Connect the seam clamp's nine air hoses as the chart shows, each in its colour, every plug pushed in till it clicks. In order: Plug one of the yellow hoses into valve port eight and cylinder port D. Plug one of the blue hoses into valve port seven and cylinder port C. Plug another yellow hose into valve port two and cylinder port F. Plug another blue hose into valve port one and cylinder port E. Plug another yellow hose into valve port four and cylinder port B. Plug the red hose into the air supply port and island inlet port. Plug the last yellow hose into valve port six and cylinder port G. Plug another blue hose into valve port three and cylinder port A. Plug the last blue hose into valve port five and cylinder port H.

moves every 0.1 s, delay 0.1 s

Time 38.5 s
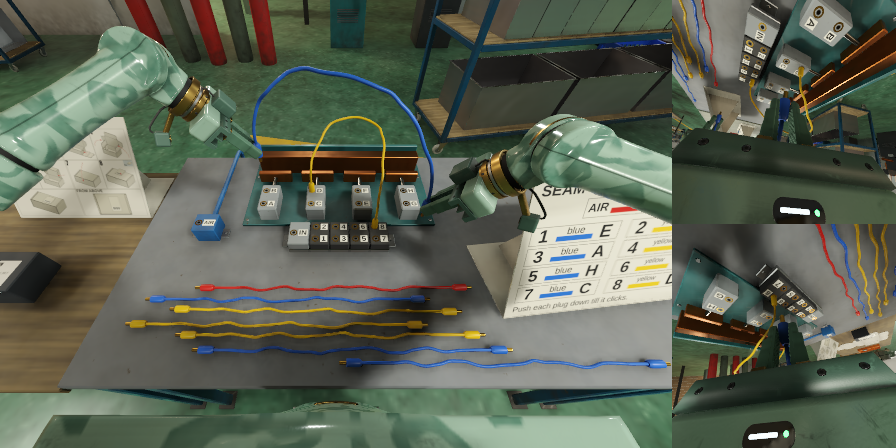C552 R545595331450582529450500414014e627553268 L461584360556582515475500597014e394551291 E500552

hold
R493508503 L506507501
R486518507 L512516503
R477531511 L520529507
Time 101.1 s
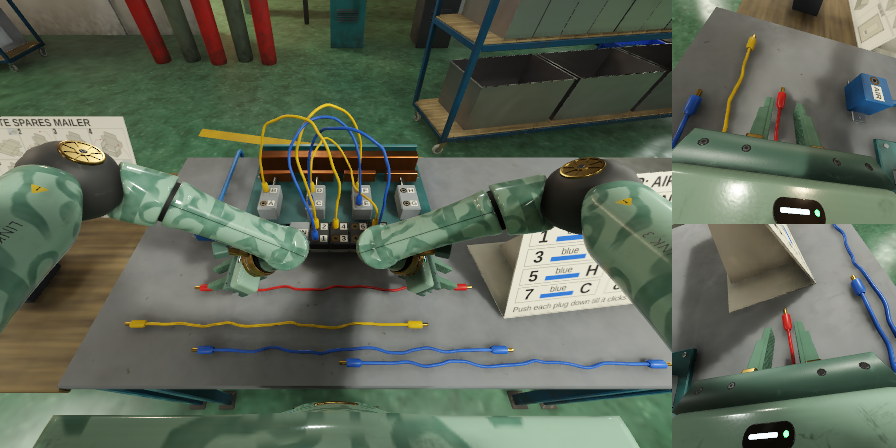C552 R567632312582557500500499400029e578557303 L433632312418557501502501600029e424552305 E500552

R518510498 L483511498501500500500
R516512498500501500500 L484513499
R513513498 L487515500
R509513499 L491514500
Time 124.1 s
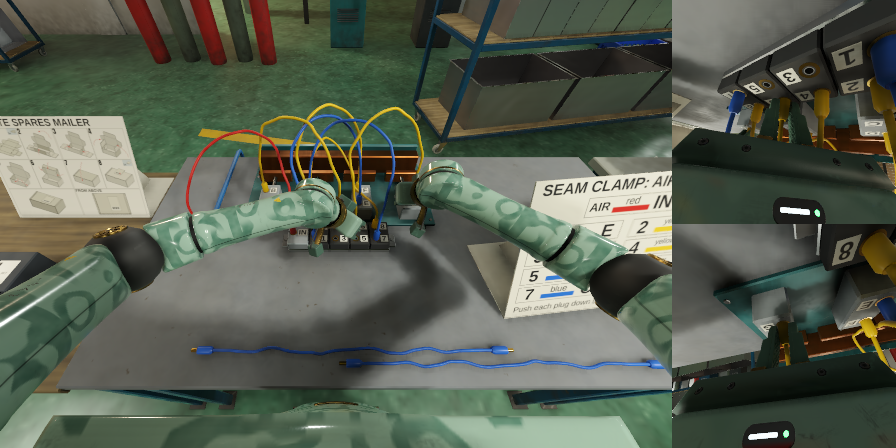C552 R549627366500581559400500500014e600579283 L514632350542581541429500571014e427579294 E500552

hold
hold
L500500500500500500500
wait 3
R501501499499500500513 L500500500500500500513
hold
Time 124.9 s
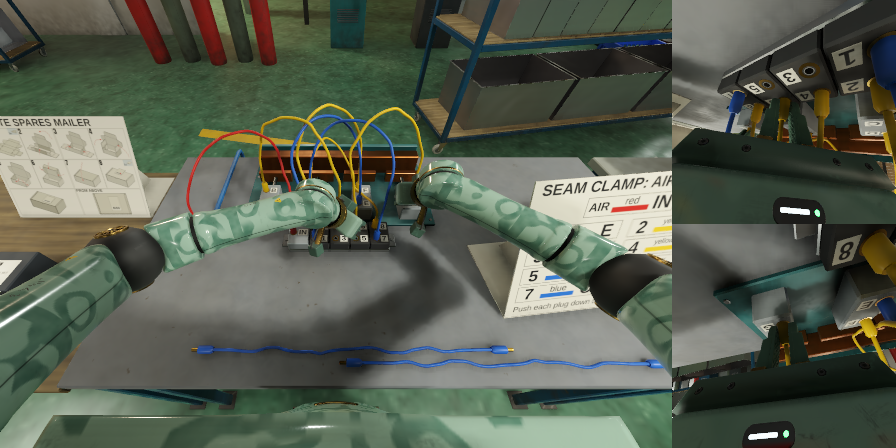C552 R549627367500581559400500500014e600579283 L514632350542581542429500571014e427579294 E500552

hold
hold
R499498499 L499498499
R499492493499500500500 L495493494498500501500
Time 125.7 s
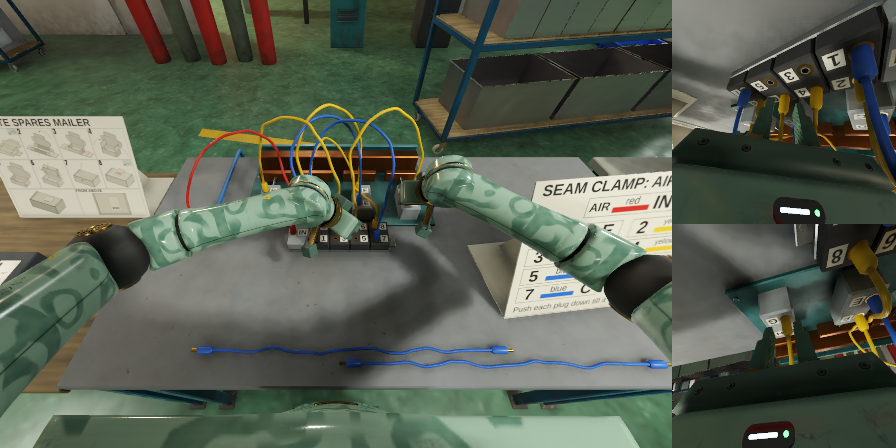C552 R551620361500582557400500500027e605577281 L511626344541582540429501571027e421577294 E500552

R520445470495494500500 L496467444495503505500
R513448461493490500500 L492477445490506511500
R504451452492486499500 L485486450485510517500
R499453447491485499500 L481492458483512520500
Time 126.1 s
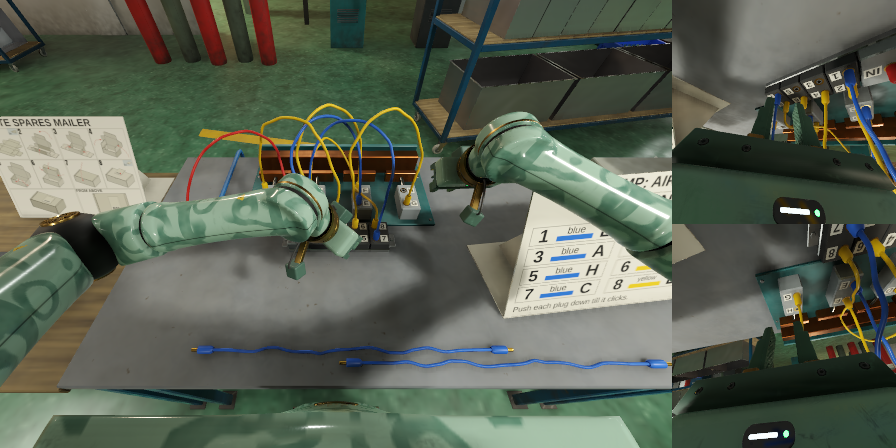C552 R558599350497584554400500494027e617565276 L508613324538586535431500573027e416571296 E500552

R498454446491484498500 L480497465483513521500
R498455445491484498500 L479500470483513522500
R500456446491484498500 L478500472484513523500
R505460450490481496500 L478500474486512524500
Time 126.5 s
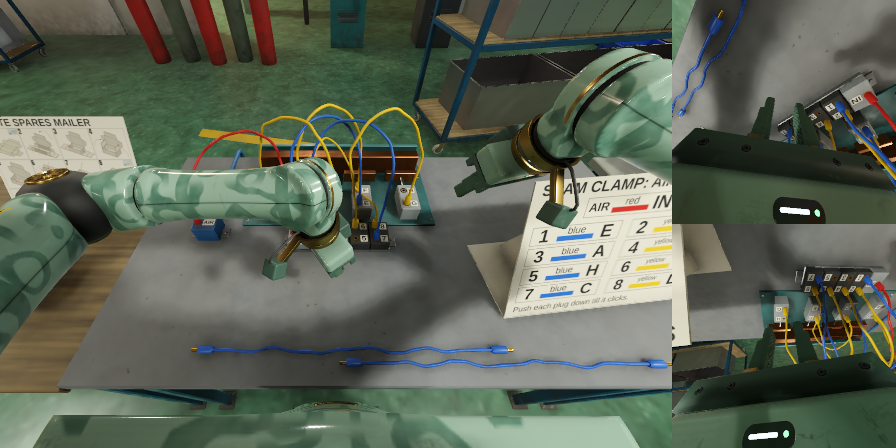C552 R558577325487591540405500469027e626550271 L499610306511599506447500585027e420558302 E500552

R511466456489477495500 L478499475488513524529
R518477468488475494500 L477498476489513524500
R524486479488474492500 L477498476489512525500
R528493488489473491500 L477498477491512525500
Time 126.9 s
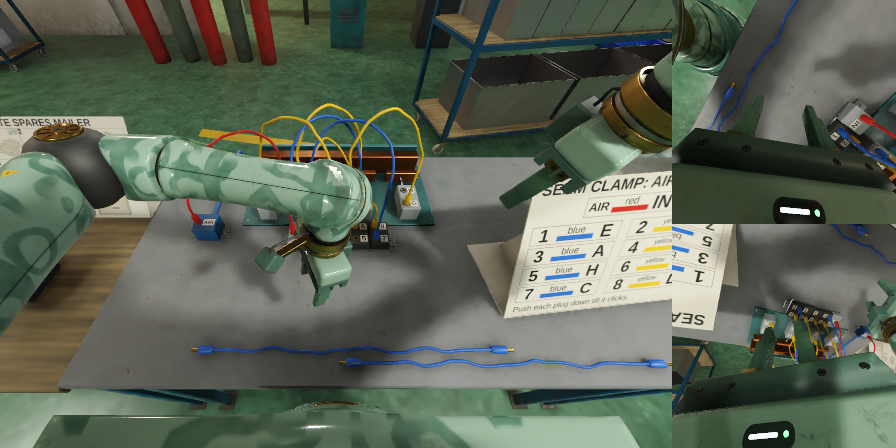C552 R563563307484596522419500441027e631539265 L489610296477597490464501593056e430547306 E500552

R530497493490473490500 L478497479492512525500
R531499495491473489500e502486495 L481497482494511522500
R532500497493474488529e503483493 L485497485496509519500
R532500498495474488500e503483492 L489498490497506513500
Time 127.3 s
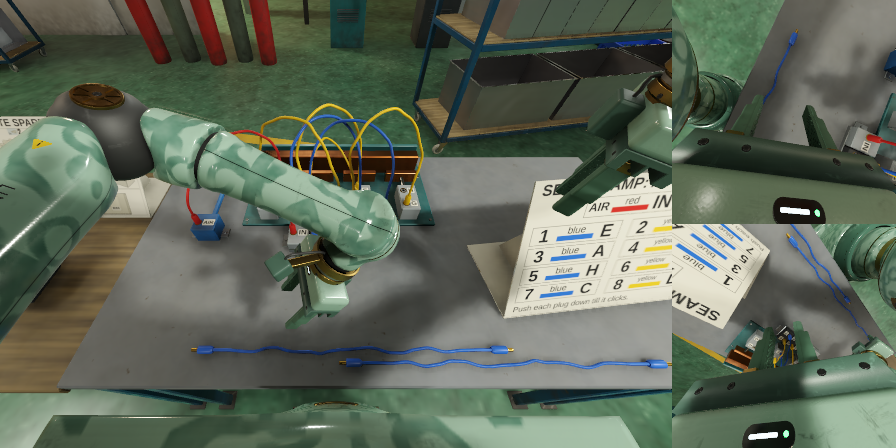C552 R575561303493600503448499414027e632535262 L480609287443581487480501598056e444538307 E500552

R532499498496474487500e502482490 L493498494498503508500e509497499
R533499499497474486500e502485490
R532499500498475487500e503489488 L499500498500501501500
R528499501499478489500e503491488
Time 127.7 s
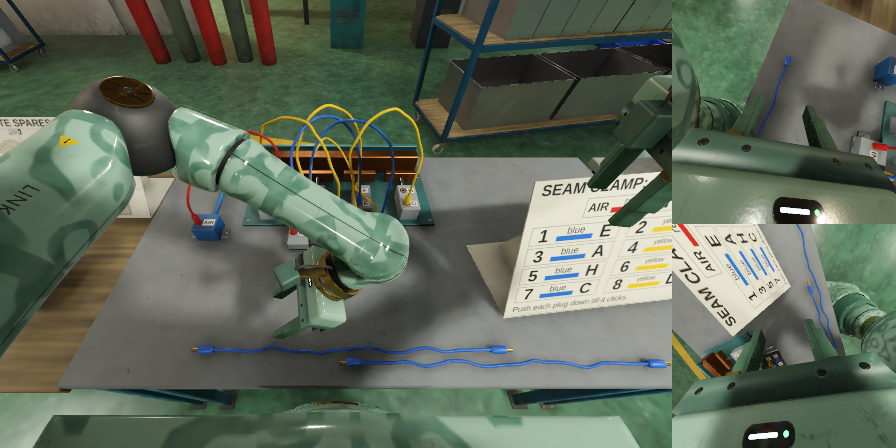C552 R590561303511599497485498401056e634528258 L476608284432573488485502599056e450536307 E500552

R523499500500482490500e503496490
R515499500501488493500e502499493
R508499500501493496500e502501495
R504500500e501501498
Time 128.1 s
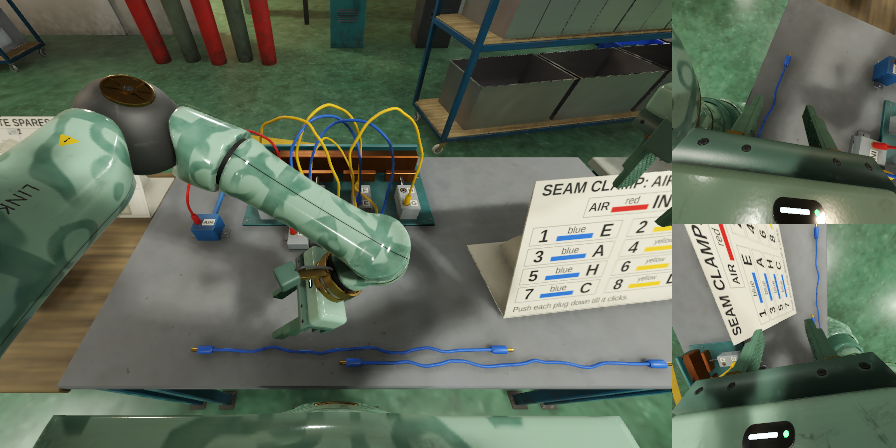C552 R599561303525597501512498401056e635526253 L476608284432573489486502599056e450536307 E500552

R501500500500499499500e499499501
hold
hold
hold
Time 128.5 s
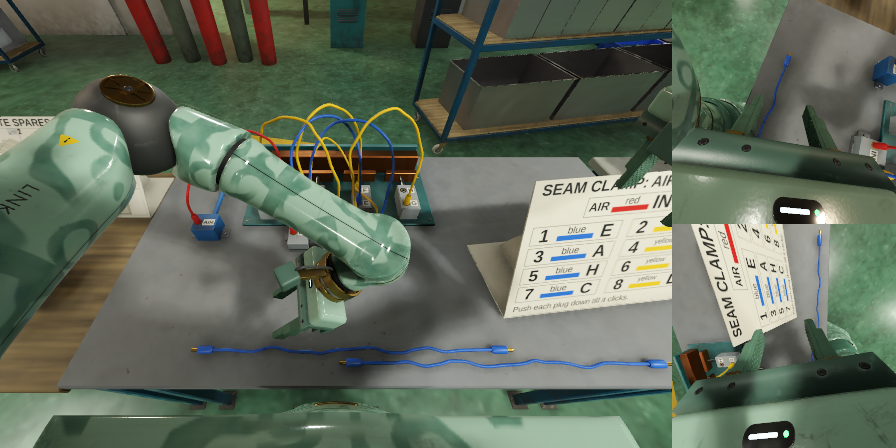C552 R600561303526596502515498401056e635526252 L476608284432573489486502599056e450536307 E500552

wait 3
L499501499
hold
hold
L500499500
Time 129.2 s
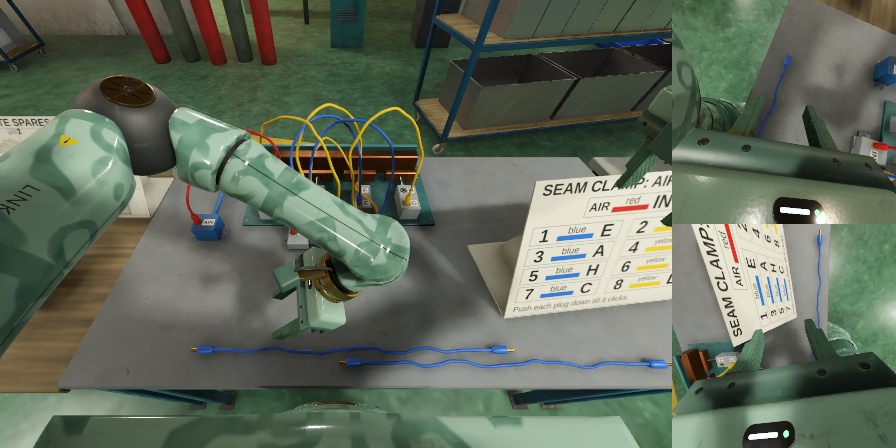C552 R600561303526596502515498401056e635526252 L476608284432573489486502599056e450536307 E500552

B499498499
B497492495
B495485490
B492477485
R503500499 B489470481
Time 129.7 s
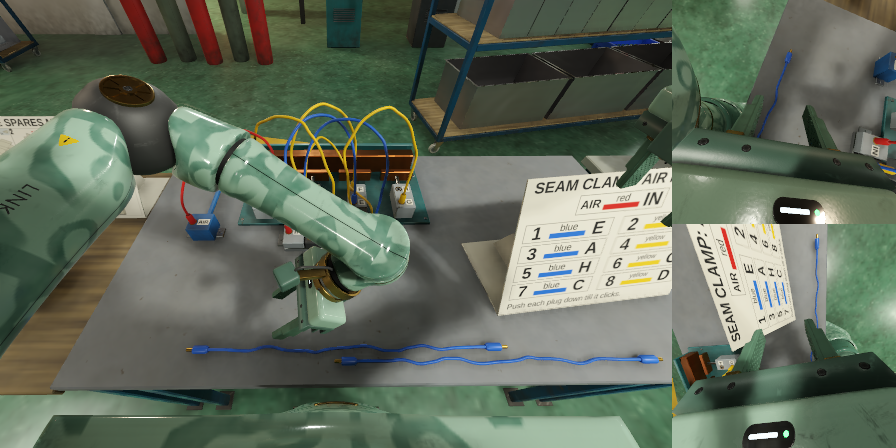C552 R600560303527596502515498401056e636526252 L476608284432573489486502599056e451536307 E500552

B487466479
B487464477
B487463477
B487465478
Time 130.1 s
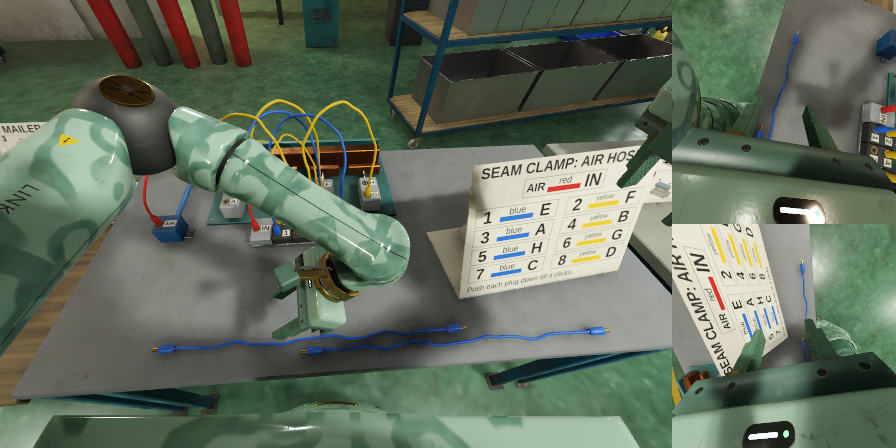C552 R600561303526596502515498401056e635526253 L476608284432573489486502599056e450536307 E500552

B488468480
B490474483
B493481488
B496489493
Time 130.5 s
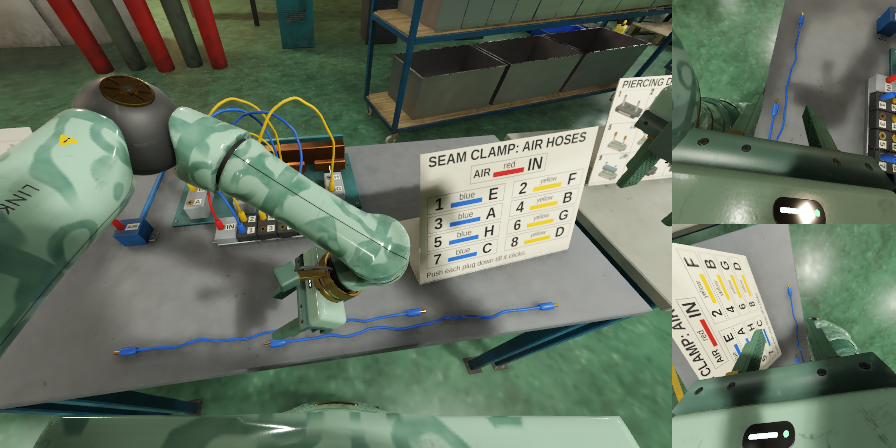C552 R600561303526596502515498401056e634526253 L476608284432572489486502599056e450536307 E500552

hold
hold
hold
hold
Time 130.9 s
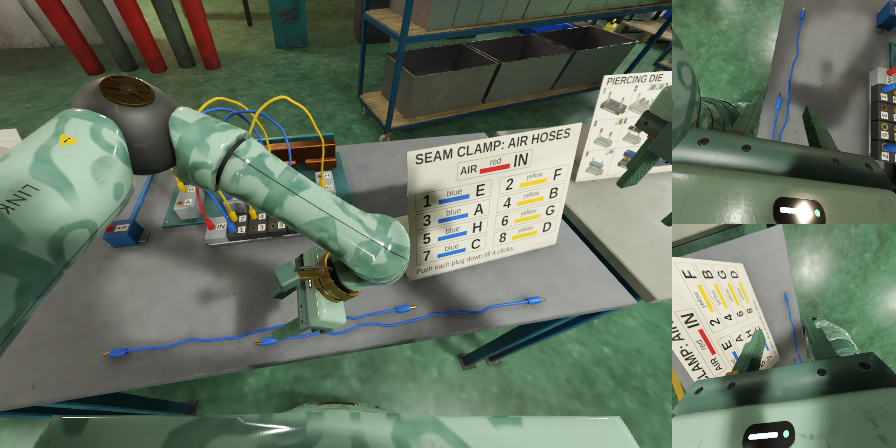C552 R600561303526596502515498401056e635526252 L476608284432573489486502599056e451536307 E500552

hold
R501509500501500497500 L500507499500500502500
R501521500501500493500e500504502 L499516499500501504500
R502538499502500488500e499505505 L498529499499501507500
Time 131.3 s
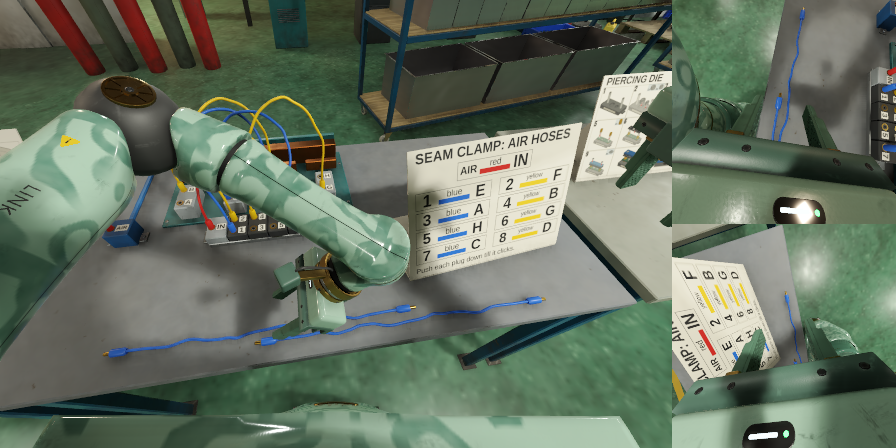C552 R601562303528596502515498401056e635527253 L476609284431572489486501599056e451537307 E500552

R504552499503500484500e497508511 L498538499499501510500
R504560499504500481500 L499538499500502510500
R504562499504500480500 L499532499500502508500
R503563498504500480500 L499523499500501505500
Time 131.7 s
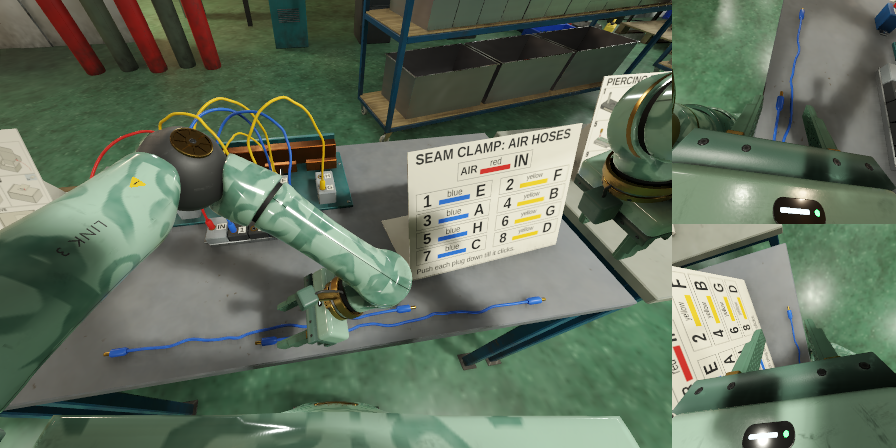C552 R602583303549587505514498401056e634530258 L476624284422562490488501599056e460549304 E500552

R503563498504500481500 L499514499500501503500
R502562499504499482500 L500506500
R502561499503499483500
R501554498502499487500
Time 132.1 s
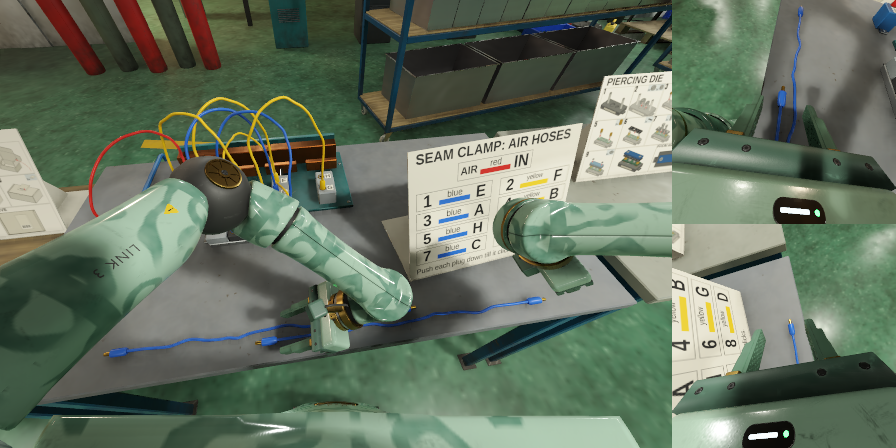C552 R604610303572569510514499401056e625541273 L475631283418557491489500599056e464555302 E500552

R500544499502500492500
R500530499502500496500e490526504
R500518499e497520497
R500508499500499500500
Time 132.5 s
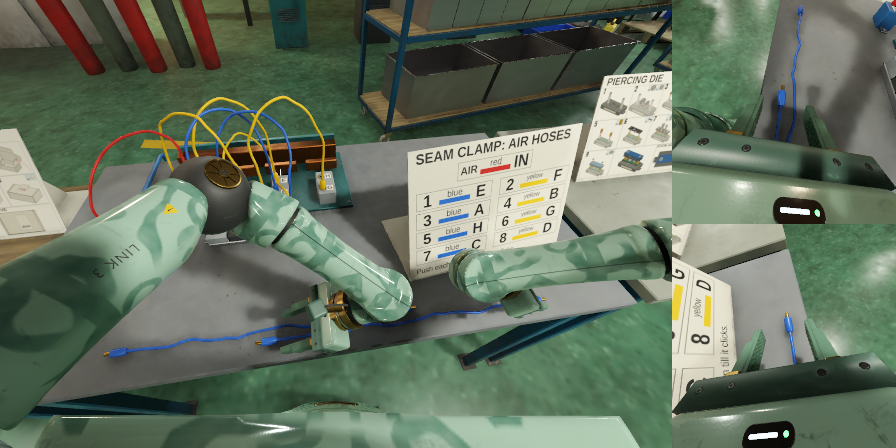C552 R604628302581558511514500401056e616554282 L475631283419557491489500599056e464555302 E500552

hold
R500500500500500500500
hold
hold
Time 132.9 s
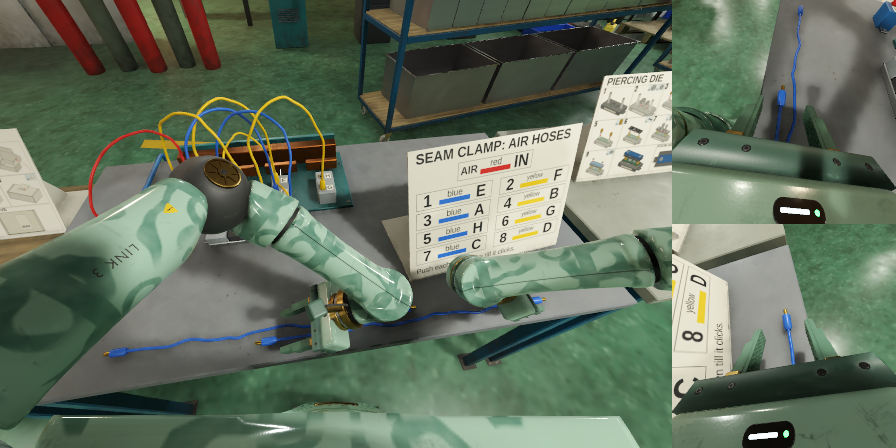C552 R604631302581557512515500401056e616556281 L475631284419557491489500599056e464555302 E500552

R507503500500500500473 L494503498500499500469
R515508501 L489507497e489508501
R520512501 L485509497500499500500e486511501
R520515500 L483511496
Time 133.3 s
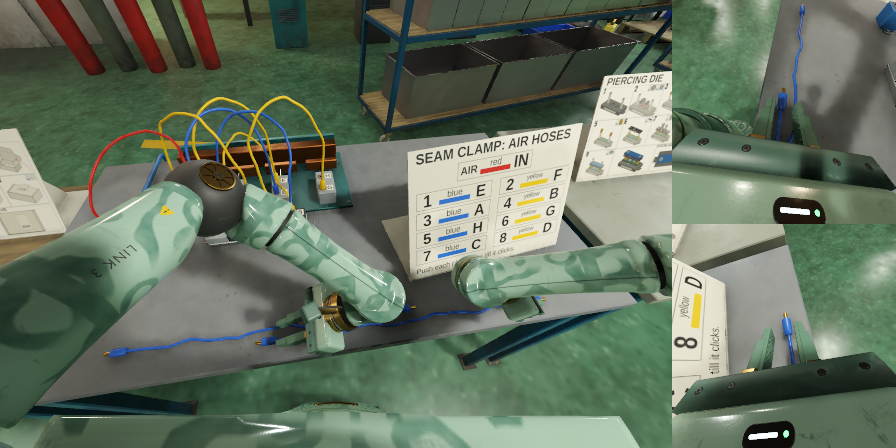C552 R609634303581557512514500401029e618557279 L472633283419557490488500599025e461557302 E500552

R514516500 L484513496500499500500
R507515501 L487514498
R503511500 L491514499
R501506500 L495512499
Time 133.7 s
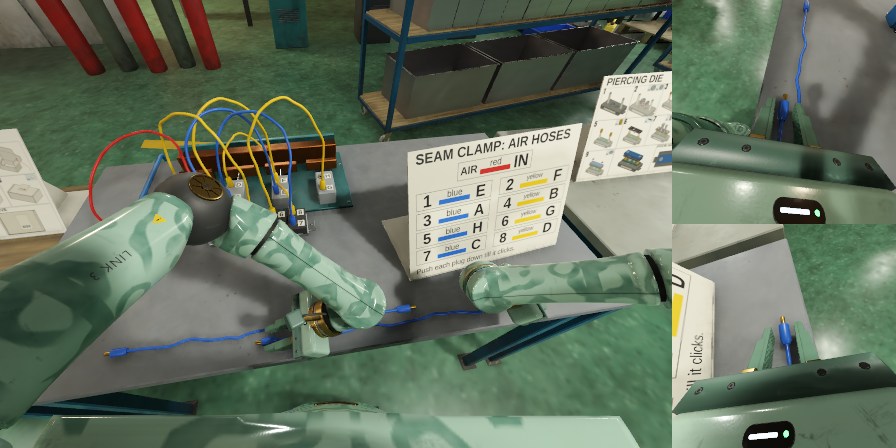C552 R614640303581557512514500401029e619561276 L466639282419557489487500599025e456561302 E500552

L498508499
L499505500501500500500
R500501500
hold
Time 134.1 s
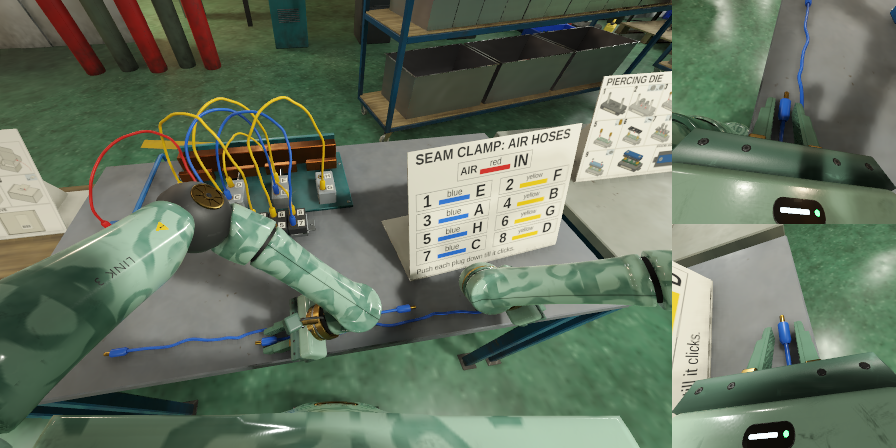C552 R614641303581557512514500401029e619561276 L465642282419557490487500599025e455564302 E500552

L500501500500500500500
hold
R500501499501500501471 L500501499500500500475
hold
R500501502
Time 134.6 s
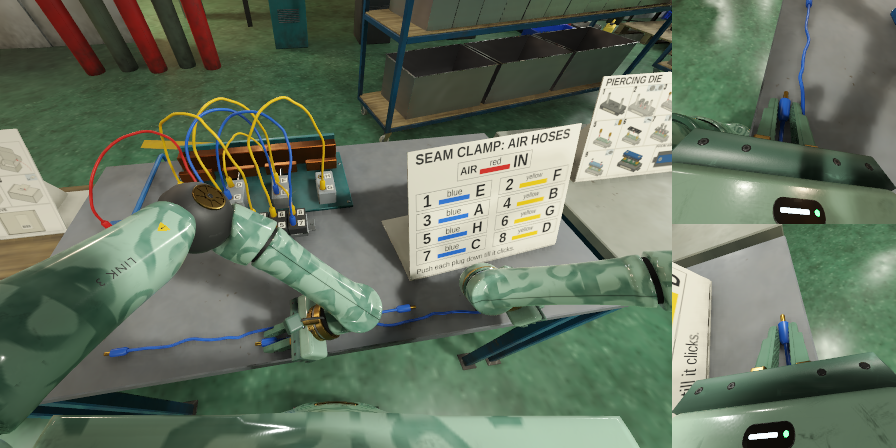C552 R614641303581557512514500401014e619561276 L465642282418557489487500599015e455565302 E500552

R500501502500500500500
R500499501 L500500502
R500492501 L501493502
R499482500 L502482501
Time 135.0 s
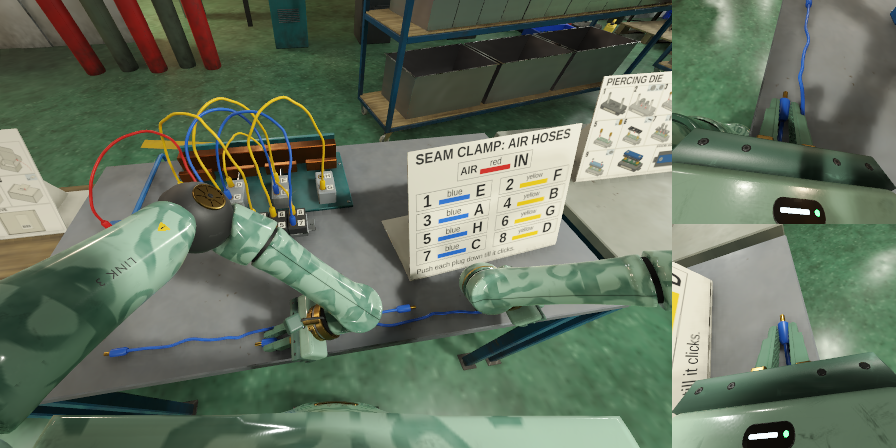C552 R614641303581557512514500401014e619561276 L465642282418557489487500599014e455564301 E500552

R496465499 L503465499e500472509
R493450498500501501500 L503452500500499499500e497460511
R482445499499505505500 L498446507501495494500e480451512
R469449500499509509500 L492447514502490489500e458451510
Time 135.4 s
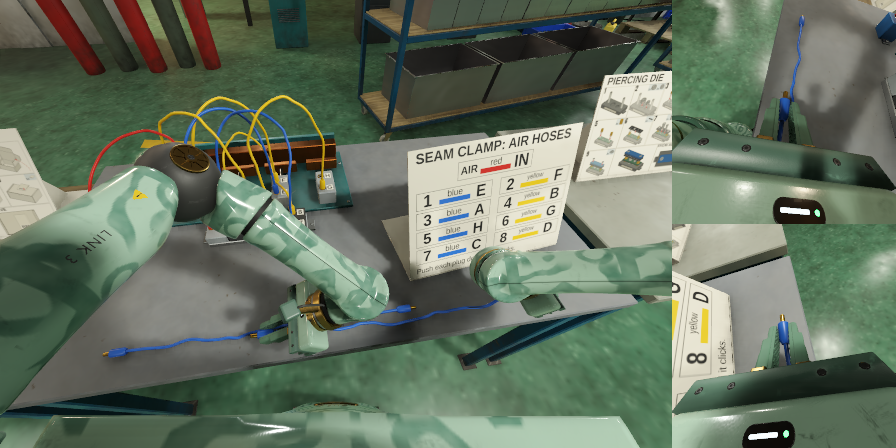C552 R612627302580559512515501401014e623553274 L466628282419558490487500599014e455553305 E500552

R453461502498512515500 L485458520504486484500
R443474502499515520500 L481471524505484481500
R439483503500517522500 L480480525507484479500
R439487503501518523500 L480485525508484480500
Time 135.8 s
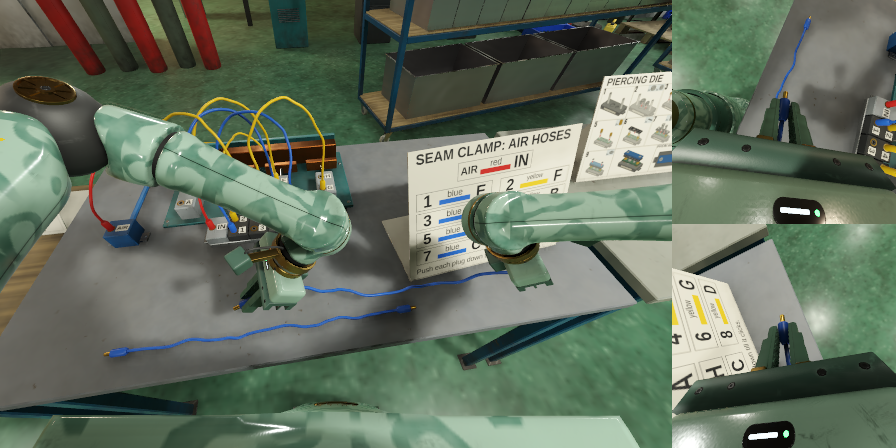C552 R591610303564577498495501400014e620541280 L461609291441578479466500594014e431537307 E500552

R438489504503518524500 L479487526510484481500
R438489505505517523500e489502510 L479487527511484481500e437506471
R437488506506517523500 L480486528512484481500
R437487506508517523500 L479486528513483482500
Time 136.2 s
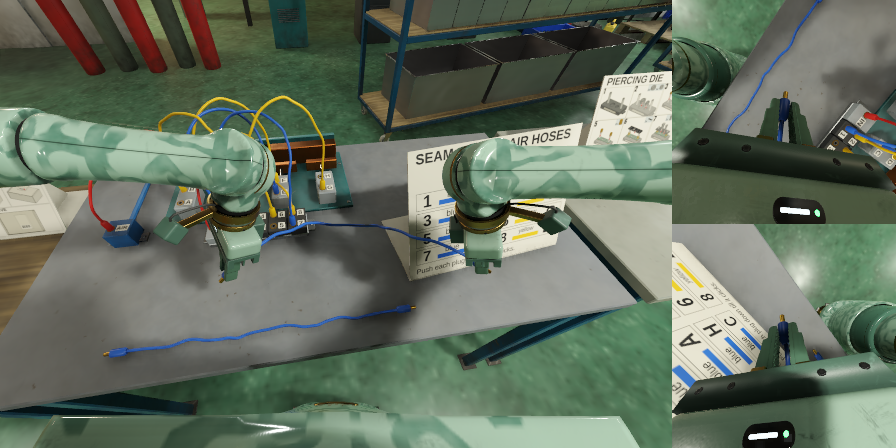C552 R565605305534593490469501405014e614538287 L452604303472594481444500583014e401536297 E500552

R438487507509517522500 L479486528515483484500
R438487508510517521500 L479486529516484485500
R439486509512517521500 L478485530516484485500
R439485509513517520500 L477484530517484486500
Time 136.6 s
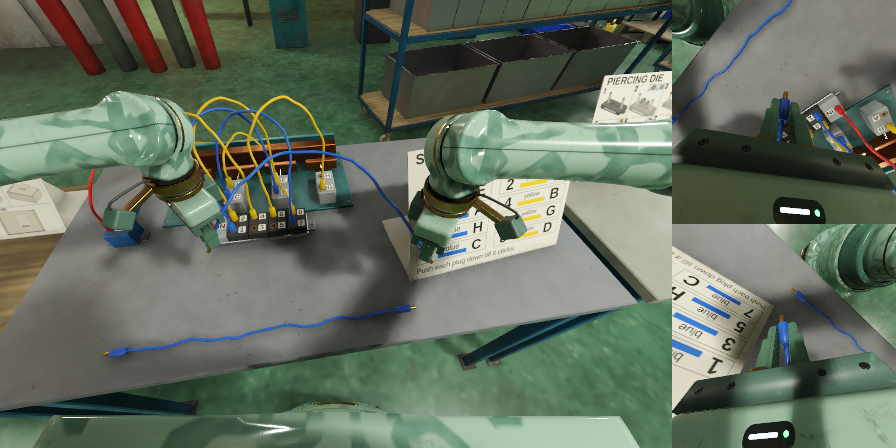C552 R539600309503600499446501416014e608539291 L443598316499600499425500567014e382538282 E500552

R439485509514517519500e480511513 L477484530518484487500
R439485509515517519500e474510515 L477483531519484488500
R440485510516517518500e469506516 L477482531520484490500
R443484510516516516500e462503517 L477483530520484491500
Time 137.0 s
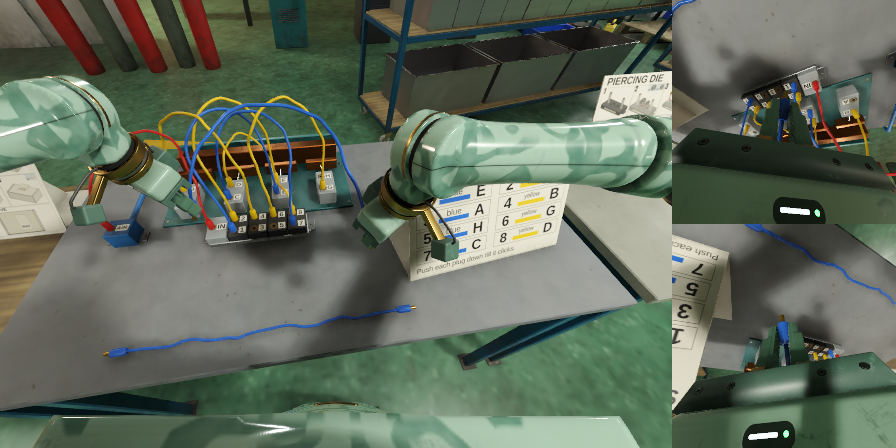C552 R514594313480595523427501432014e599542297 L433591329514595527411500547014e372540267 E500552

R450485508515514513500e461503515 L479484526518486493500
R459488506513512510500e465501513 L483487521515489495500
R472491505510508507500 L489491514511492496500
R484495503506505504500 L494496508507495498500
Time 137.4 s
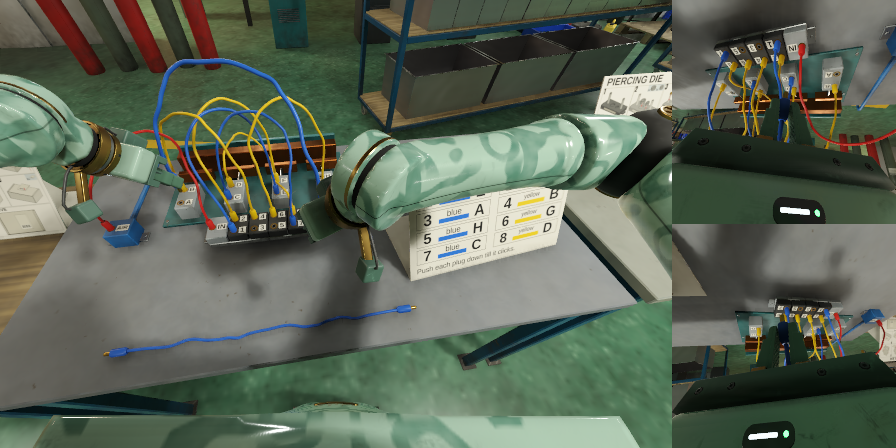C552 R495588317472584546415500448014e583542304 L425585340516584551404500529014e368540258 E500552

R493497501503503502500 L498497504
R498499499501501501500
hold
R500500500
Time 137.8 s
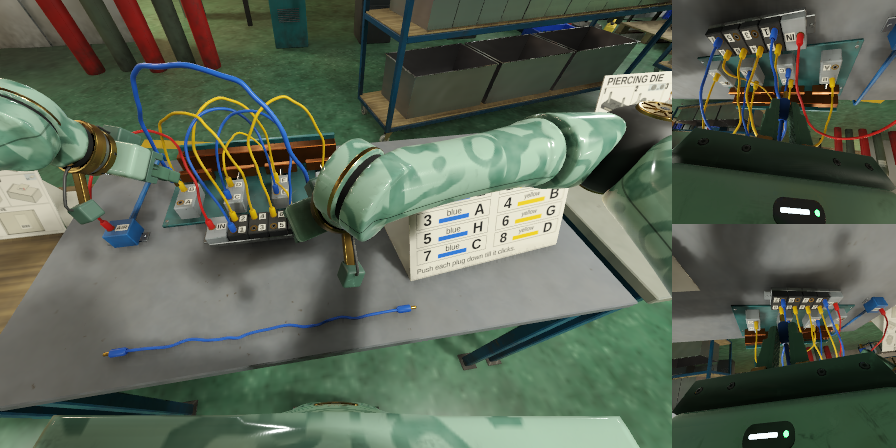C552 R492587318471581550413500451014e578542305 L423584341515582555403500526014e367540256 E500552

hold
hold
hold
L501500500
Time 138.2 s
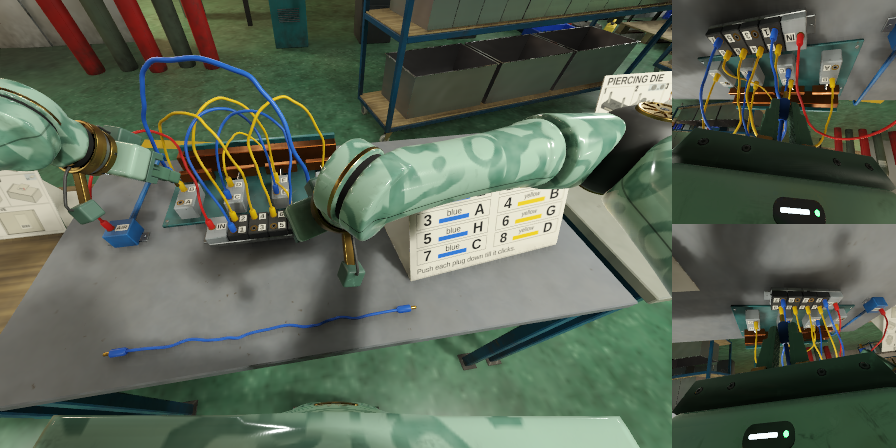C552 R492587318471582550413500450014e578542305 L423584341515582555403500526014e367540256 E500552

R501500500
hold
hold
hold
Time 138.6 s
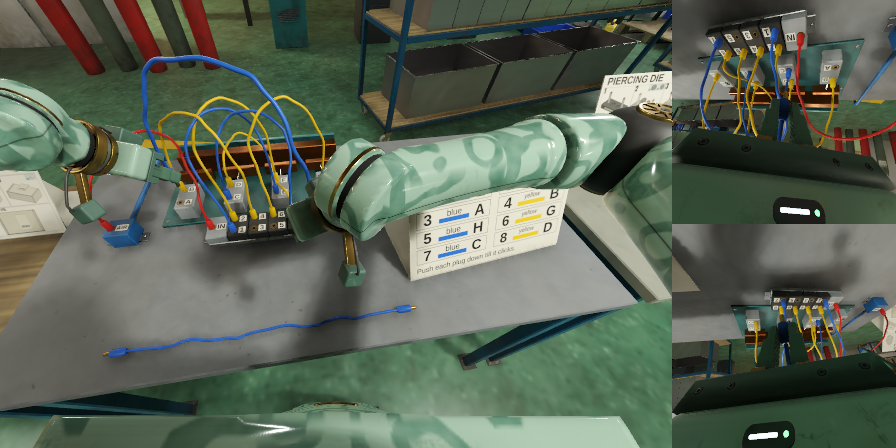C552 R492587318471582550413500450014e578542305 L424584341515582555403500526014e367541257 E500552

hold
B502502503
B507506510
B514510519
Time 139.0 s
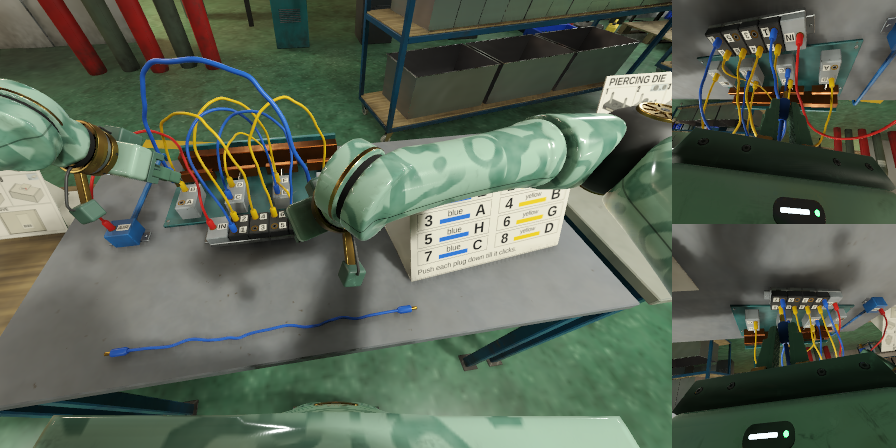C552 R492587318471581550413500450014e579542305 L423584342515582555403500526014e367541257 E500552

L498501501500500499500 B519514526
B521518530
B522519531
B521517530
